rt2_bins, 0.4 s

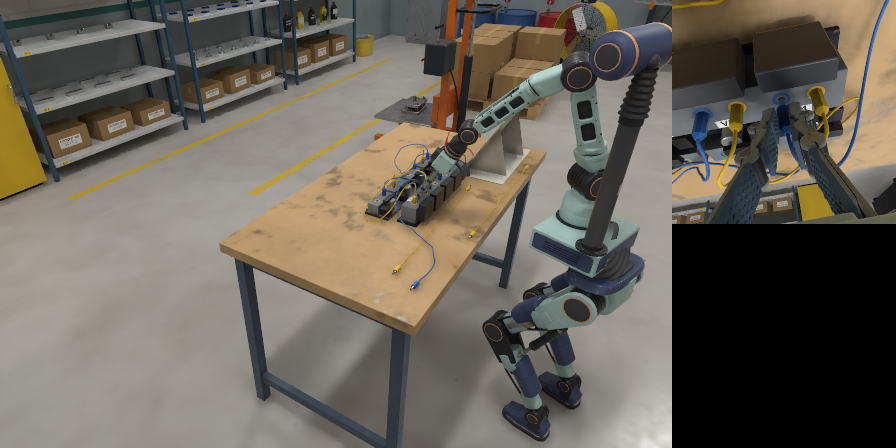R 479 277 114, 46 19 -87, -39 92 -1, 13. Base. Camera -559 1472 944, 67 -51 -53, -62 -79 -2

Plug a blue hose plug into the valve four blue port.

0 128 128 120 128 128 128 255 128 128 128
